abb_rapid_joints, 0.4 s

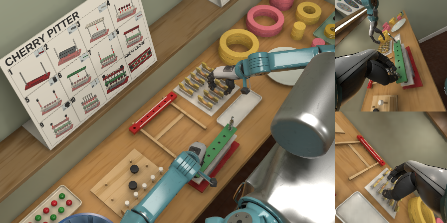R joints 36 63 -54 115 35 -54 46, 458 -287 125, 4 1 -100, 99 16 5, 35, tips 15 23 124, 24 73 125, 6 73 125. L joints 61 39 -89 125 40 -51 28, 325 16 137, 3 -7 -100, -41 91 -8, 11, tips 15 -34 124, 24 -61 125, 7 -59 126. Torso joints 439. Base. Camera -44 588 1383, 38 -44 -82, -76 -65 0
T_ROB_R: MoveAbsJ [35.7,63.0,-54.0,114.7,34.8,-53.6,46.4], vmax, fine, tool0;
T_ROB_R: g_MoveTo 34.6;
T_ROB_R: Set_thumb [15.2,23.3,123.7];
T_ROB_R: Set_index [23.6,73.2,124.9];
T_ROB_R: Set_middle [6.4,72.7,124.6];
T_ROB_L: MoveAbsJ [60.6,38.7,-89.5,125.4,40.2,-50.7,28.1], vmax, fine, tool0;
T_ROB_L: g_MoveTo 11.0;
T_ROB_L: Set_thumb [14.6,-34.1,124.4];
T_ROB_L: Set_index [23.9,-60.9,125.4];
T_ROB_L: Set_middle [6.6,-59.2,125.6];
Set_torso [438.7];
Set_base [0.0,0.0,0.0];

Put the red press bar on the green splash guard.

T_ROB_R: MoveAbsJ [43.3,41.8,-56.8,99.3,27.9,-63.4,47.5], vmax, fine, tool0;
T_ROB_R: g_MoveTo 41.5;
T_ROB_R: Set_thumb [15.3,18.5,124.7];
T_ROB_R: Set_index [23.6,74.7,125.6];
T_ROB_R: Set_middle [6.3,75.2,125.6];
T_ROB_L: MoveAbsJ [65.7,40.1,-87.7,123.3,49.6,-49.6,23.3], vmax, fine, tool0;
T_ROB_L: g_MoveTo 24.2;
T_ROB_L: Set_thumb [14.6,-27.3,124.4];
T_ROB_L: Set_index [23.9,-66.9,125.4];
T_ROB_L: Set_middle [6.6,-66.8,125.6];
